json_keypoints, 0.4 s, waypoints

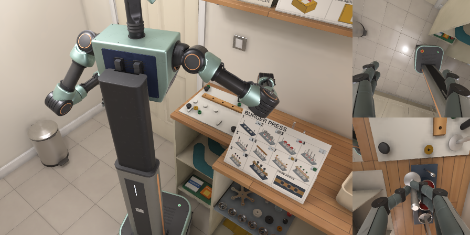R 369 -519 131, 4 -1 -100, 94 -34 4, 0, tips 0 -9 146, 12 5 146, -12 10 147. L 214 282 127, 0 0 -100, 0 -100 0, 126, tips 0 75 145, 12 -74 147, -12 -74 147. Base. Camera -922 -513 1203, 70 26 -66, 32 -95 -3
{"right": {"points": [365.0, -517.9, 251.2, 359.8, -515.6, 130.9, 378.6, -522.4, 131.7], "thumb": [0.0, -8.8, 145.6], "index": [11.5, 5.3, 146.1], "middle": [-11.5, 9.8, 146.9]}, "left": {"points": [214.2, 282.2, 246.8, 214.4, 209.1, 126.9, 214.6, 355.2, 126.8], "thumb": [0.0, 75.1, 145.4], "index": [11.5, -74.1, 146.5], "middle": [-11.5, -74.1, 146.5]}, "base": [0.0, 0.0, 0.000]}

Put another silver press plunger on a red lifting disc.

{"right": {"points": [373.4, -611.3, 250.5, 369.6, -610.5, 130.1, 388.4, -617.3, 131.1], "thumb": [0.0, -4.5, 144.0], "index": [11.5, 3.3, 145.3], "middle": [-11.5, 5.0, 145.2]}, "left": {"points": [214.3, 282.0, 246.9, 214.4, 208.9, 126.9, 214.5, 355.0, 126.9]}, "base": [-0.1, 0.0, 0.000]}
